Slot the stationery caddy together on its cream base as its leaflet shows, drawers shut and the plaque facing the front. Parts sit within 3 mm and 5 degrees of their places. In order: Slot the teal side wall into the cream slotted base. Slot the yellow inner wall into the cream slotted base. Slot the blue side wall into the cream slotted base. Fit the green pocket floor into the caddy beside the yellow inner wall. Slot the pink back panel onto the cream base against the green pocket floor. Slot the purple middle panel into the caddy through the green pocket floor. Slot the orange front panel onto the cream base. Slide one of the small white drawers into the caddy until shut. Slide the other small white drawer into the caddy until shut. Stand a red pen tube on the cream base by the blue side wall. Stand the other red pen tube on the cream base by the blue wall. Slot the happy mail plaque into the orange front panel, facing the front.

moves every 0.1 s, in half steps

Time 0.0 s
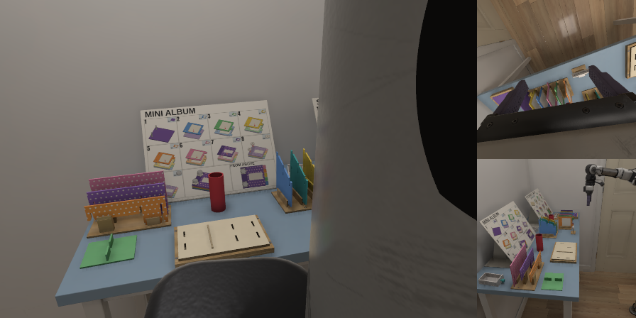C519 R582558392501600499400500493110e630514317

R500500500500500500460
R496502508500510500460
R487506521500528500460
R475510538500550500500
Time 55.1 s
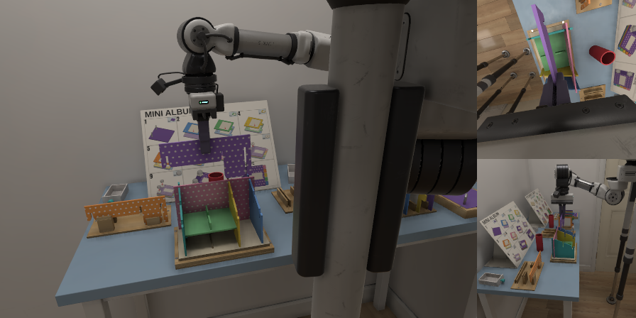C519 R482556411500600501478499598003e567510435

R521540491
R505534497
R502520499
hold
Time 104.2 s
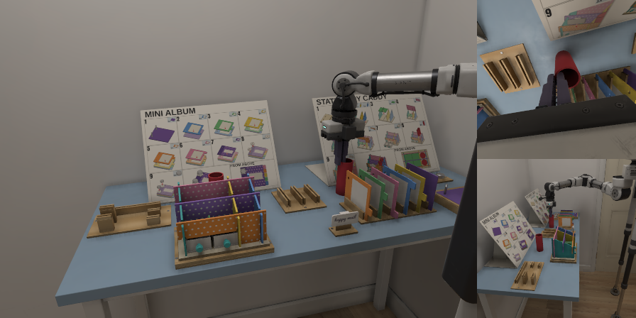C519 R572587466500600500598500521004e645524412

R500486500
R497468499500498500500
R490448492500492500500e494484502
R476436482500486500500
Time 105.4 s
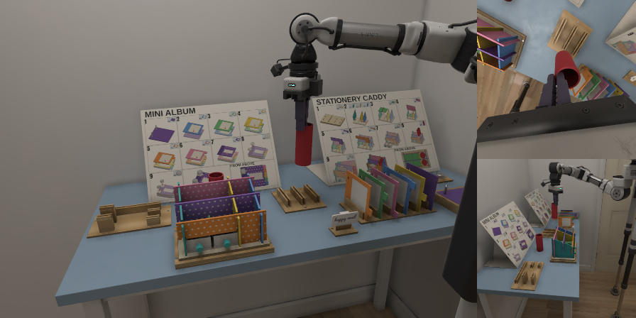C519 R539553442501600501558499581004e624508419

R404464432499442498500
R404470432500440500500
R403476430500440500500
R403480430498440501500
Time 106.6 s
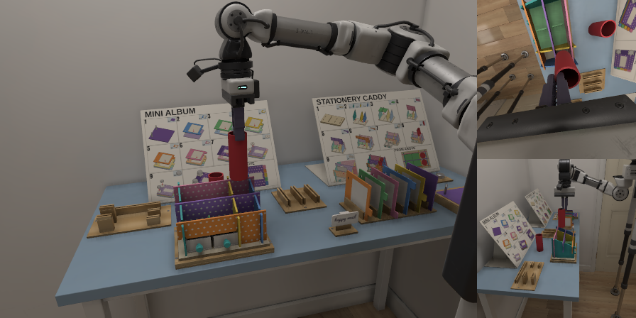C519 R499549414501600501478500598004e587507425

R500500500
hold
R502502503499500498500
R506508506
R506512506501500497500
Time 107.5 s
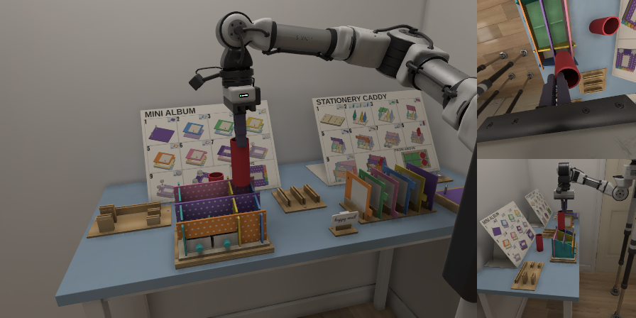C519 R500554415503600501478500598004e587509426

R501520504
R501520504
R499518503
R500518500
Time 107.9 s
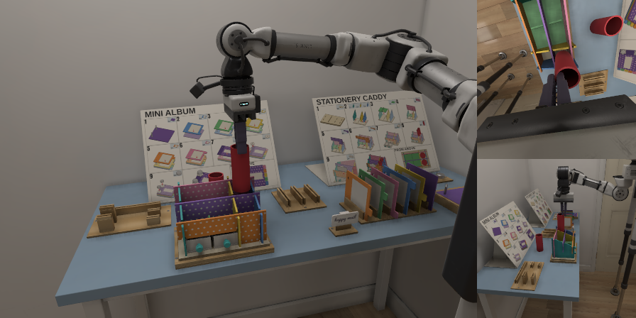C519 R500558415503600500478500598004e588511426

R500522500
R500532500e502524506
R500546500
R500564500
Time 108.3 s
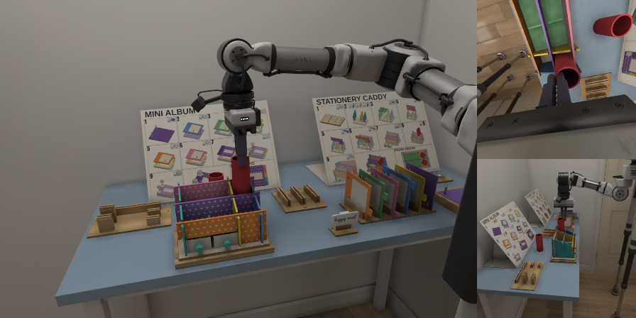C519 R500565415503600500478500597004e588515427

R501580502
R501578502
R500562500
R500538500
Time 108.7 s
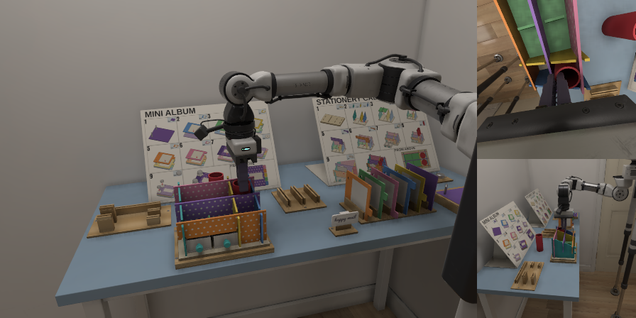C519 R500580415503600500478500597004e588523429

hold
R500502500
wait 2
R499500498
R498500497
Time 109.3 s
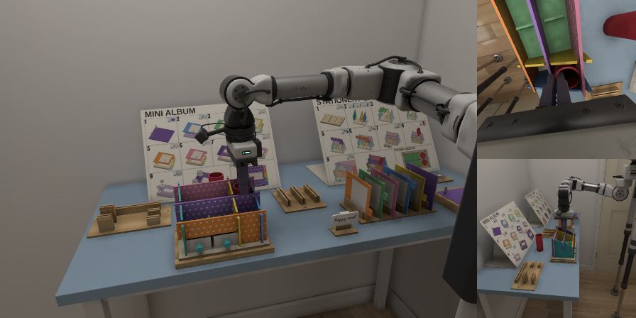C519 R500582415503600501478500597004e588524429

hold
hold
hold
R500500500500500500518
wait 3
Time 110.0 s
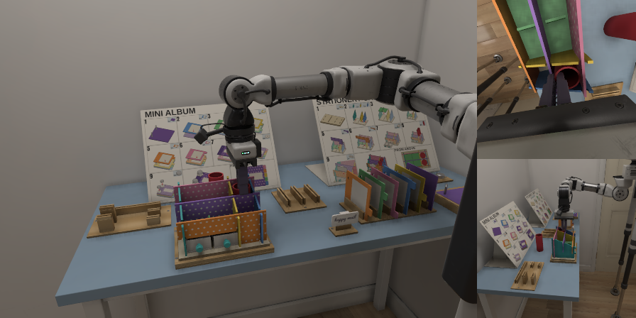C519 R500582415503600501478500597009e588524429

hold
hold
hold
hold
R500482500
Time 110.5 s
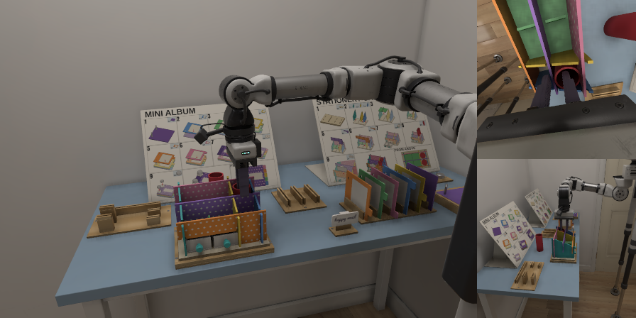C519 R500582415503600501478500597022e588524429

R500462500500500500508
R498454504
R491454516
R474456544498500501500
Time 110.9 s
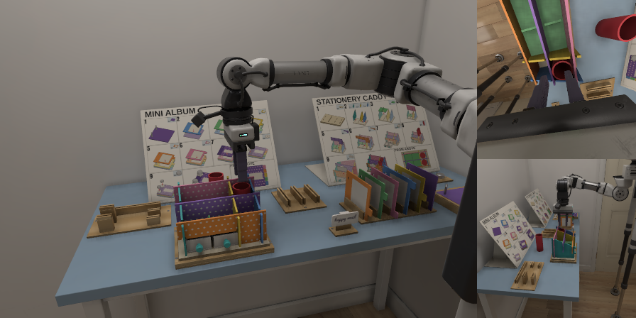C519 R499572418502600501478500597030e587519428

R459464575
R446488596499500503500
R442516601
R450544591502502503500
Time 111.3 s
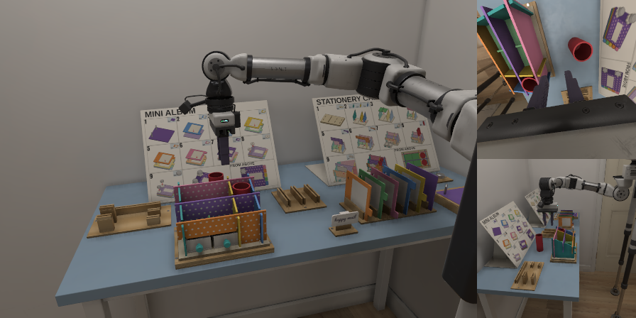C519 R487572438501600499478501598030e577520427

R460560573
R475558545
R489546519
R497526507
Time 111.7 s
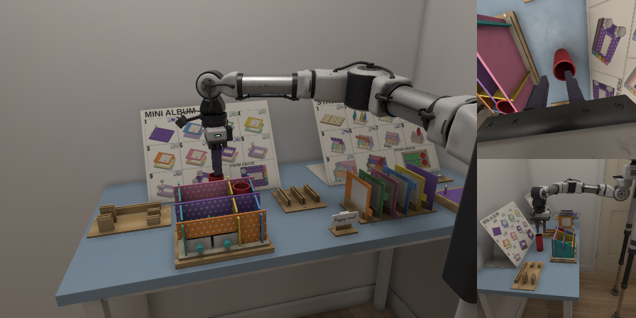C519 R483582446501600500479500598030e571526427

hold
R500502500
hold
R500502500
R501510497
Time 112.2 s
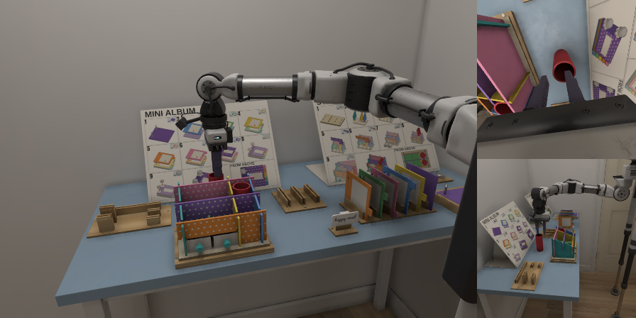C519 R483583446500600500479500598030e571526427

R501518494
R499524496
R499524498
R499516498
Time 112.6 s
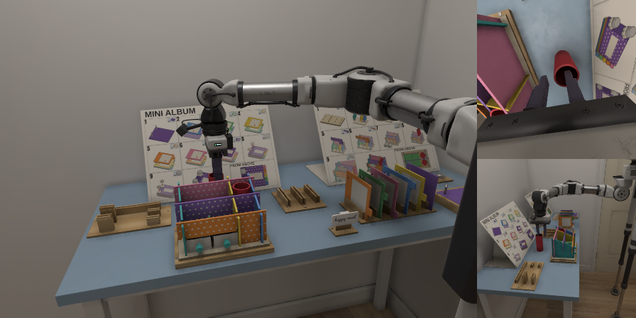C519 R483588445500600500479500598030e571529427

hold
hold
R500498500500500500470
hold
R500500500
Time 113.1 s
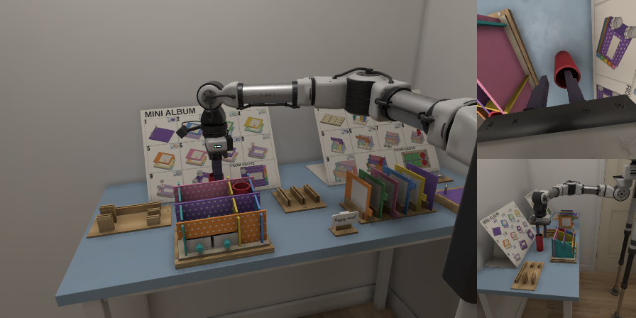C519 R483588445500600500479500598029e571529427

hold
hold
hold
hold
hold
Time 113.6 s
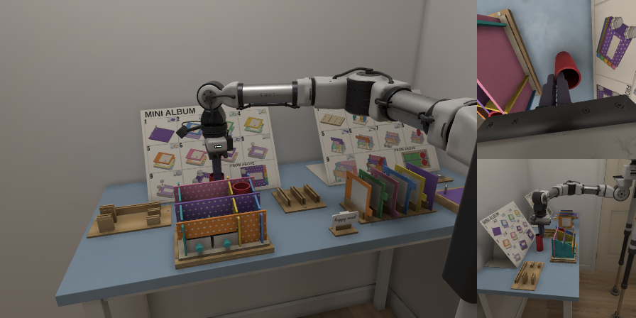C519 R483588445500600500479500598004e571529427

R500478500
R500452500
R502424499
R500410500
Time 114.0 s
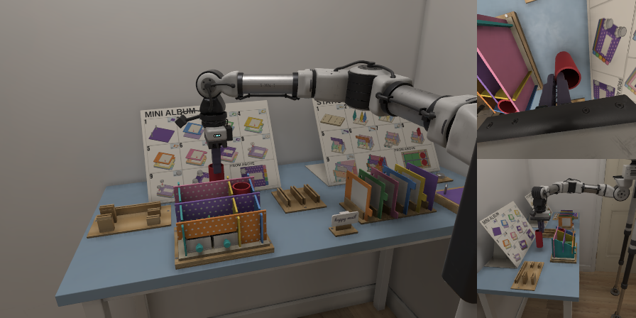C519 R483579445500600500479500598004e571524427

R500418500
R501434497
R503440493
R506438487
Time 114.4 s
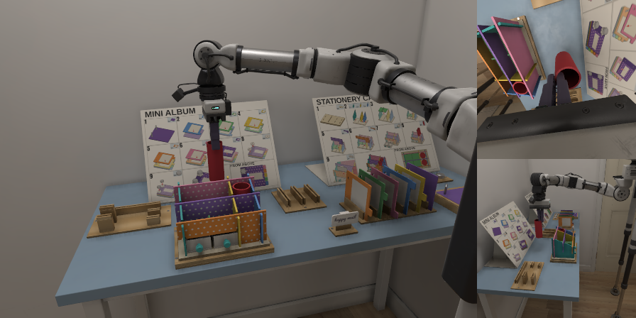C519 R483563445500600500479500598004e570516425

R516430463
R528424438
R540436416
R547454401499498498500e546476501
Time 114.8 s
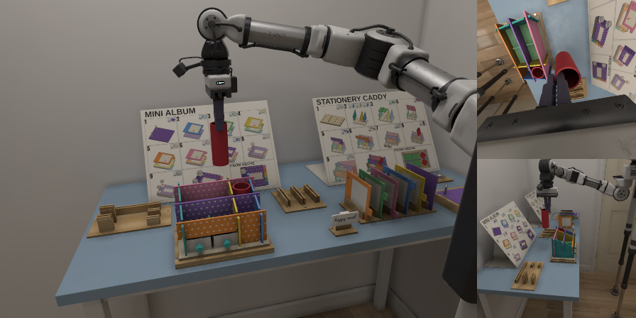C519 R489548432500600501479499598004e577508424

R550476395
R552496393
R548518398499500498500
R540536413
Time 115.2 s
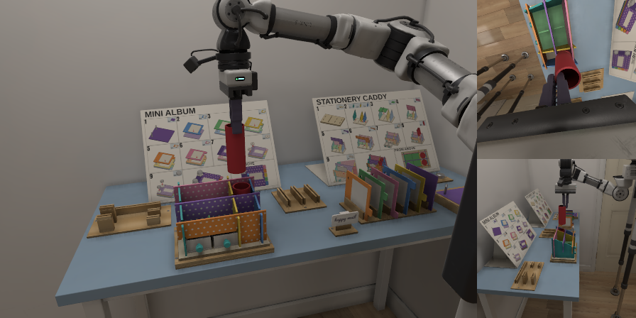C519 R499546410500600502478498598004e586505424

R527542443
R513540472
R505524489
R501508497499500498500
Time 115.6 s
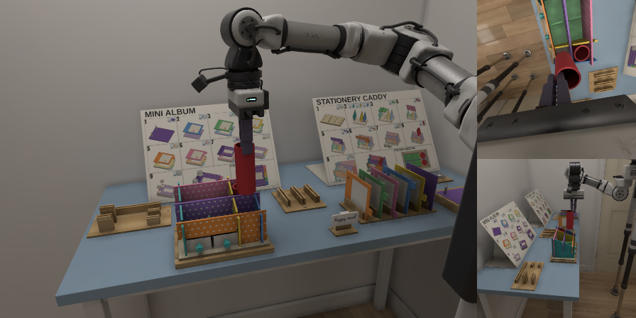C519 R503553402501600501478499598004e589507425

hold
hold
R499512503498500501500
R501524504
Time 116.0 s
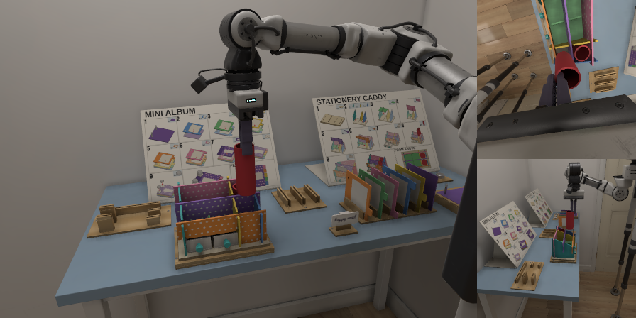C519 R503554402501600500478500598004e589508425

R501522504
R498514501
R499514498
R500518500
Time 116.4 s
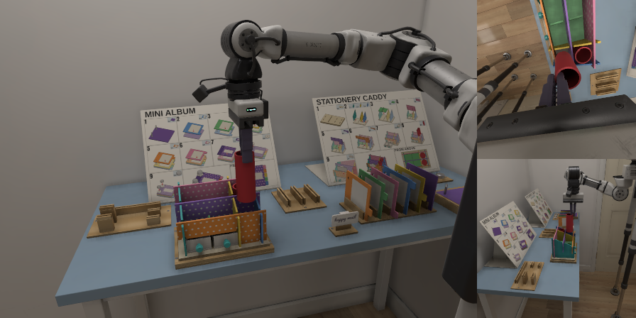C519 R503558402501600500478500598004e589510426

R499520503
R501520504
R499518503
R498518501
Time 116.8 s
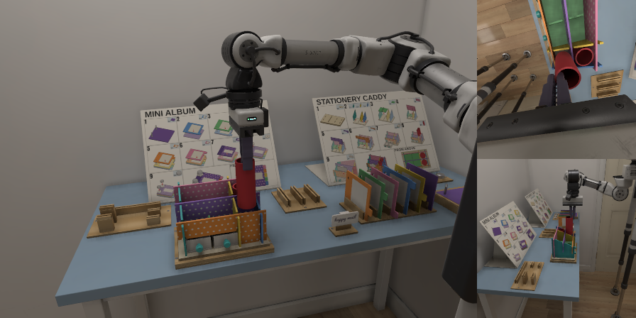C519 R503563403501600500478500598004e589512427

R500520500
R500524500
R501532502501500502500
R500542500
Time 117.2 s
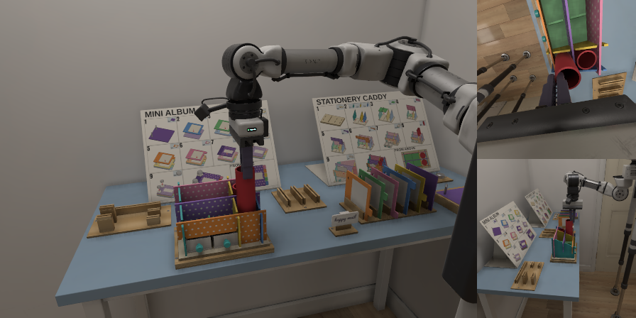C519 R503568403501600500478500597004e589515427

R500556500
R500564500e498540508
R501556502e499532506
R501540502e499520503
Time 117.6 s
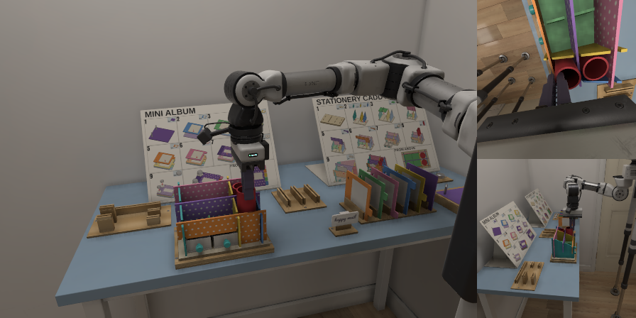C519 R503579403500600500478500598004e589521429

R500518500
R500506500
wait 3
R499502498
hold
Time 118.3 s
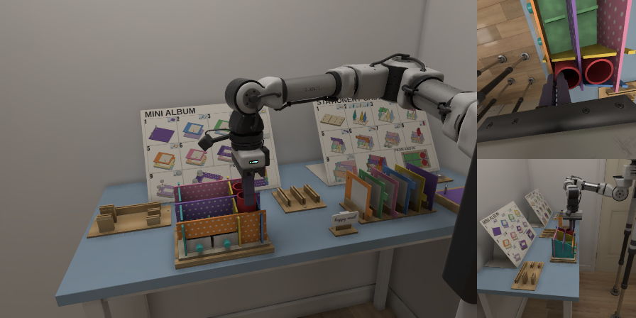C519 R503583403500600501478500597004e589522429

hold
R499502498
R499502496
hold
hold
